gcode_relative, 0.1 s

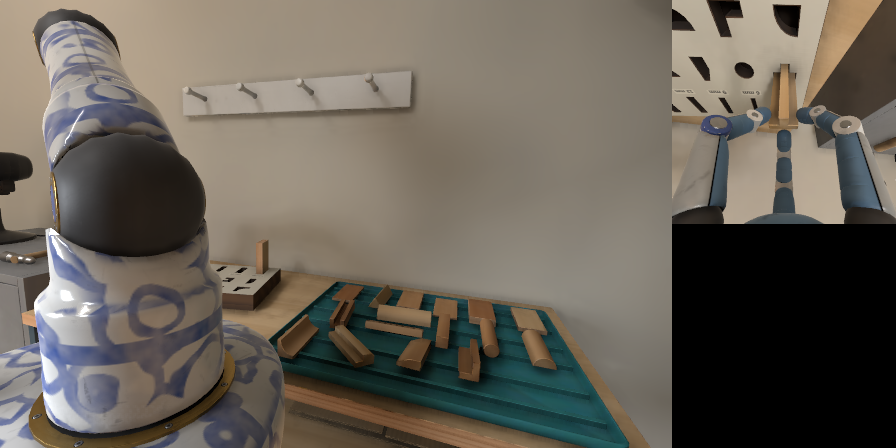R 480 514 125, 41 10 -90, 21 96 21, 27, tips 0 -25 146, 21 13 146, -13 8 143. Base. Camera -145 -261 314, 93 35 -15, 35 -93 3

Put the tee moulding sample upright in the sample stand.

G91 G1 X-0.1 Y-0.4 Z-2.0 A0.0 B0.0 C0.0 S12.5
